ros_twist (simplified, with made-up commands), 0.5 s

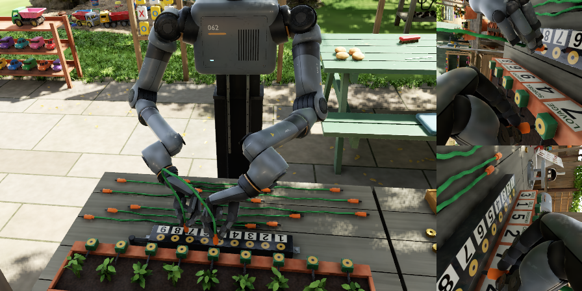R 581 -115 89, 72 1 -69, 3 100 5, 4, tips 16 33 124, 24 54 125, 6 53 125, -14 43 57. L 683 -13 161, 62 -19 -76, 30 95 1, 2, tips 16 -36 123, 24 -53 124, 6 -56 125, -14 -43 56. Base. Camera 1343 85 879, -82 -10 -56, -10 99 -4

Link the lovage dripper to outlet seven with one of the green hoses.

right_twist: {linear: {x: 0.007, y: 0.000, z: -0.003}, angular: {x: 0.02, y: -0.01, z: -0.01}}
right_gripper: {position: 0.000}
right_thumb: {thumb_x: 0.000, thumb_y: 0.000, thumb_z: 0.000}
right_index: {index_x: 0.000, index_y: 0.000, index_z: 0.000}
right_middle: {middle_x: 0.000, middle_y: 0.000, middle_z: 0.000}
right_ring: {ring_x: 0.000, ring_y: 0.000, ring_z: 0.000}
left_twist: {linear: {x: 0.006, y: -0.001, z: -0.004}, angular: {x: -0.01, y: 0.03, z: 0.00}}
left_gripper: {position: 0.000}
left_thumb: {thumb_x: 0.000, thumb_y: 0.000, thumb_z: 0.000}
left_index: {index_x: 0.000, index_y: 0.000, index_z: 0.000}
left_middle: {middle_x: 0.000, middle_y: 0.000, middle_z: 0.000}
left_ring: {ring_x: 0.000, ring_y: 0.000, ring_z: 0.000}
cmd_vel: {linear: {x: 0.000, y: 0.000}, angular: {z: 0.000}}
